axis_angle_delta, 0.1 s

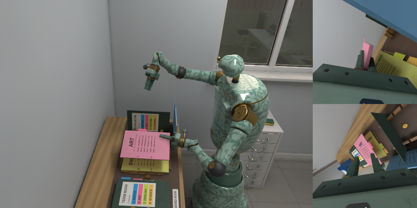R 593 -113 421, 31 48 -82, -45 -69 -57, 34. L 500 74 165, 94 -35 5, -3 -22 -98, 7. Base. Camera 603 1342 1193, -4 -85 -52, -100 3 3

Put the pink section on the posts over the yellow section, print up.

right position: 0.0 0.0 0.0
left position: 0.1 -0.2 -3.5; rotation: 0.85 -0.27 0.46 4.4; gripper: 0.0
base: 0.0 0.0 0.0
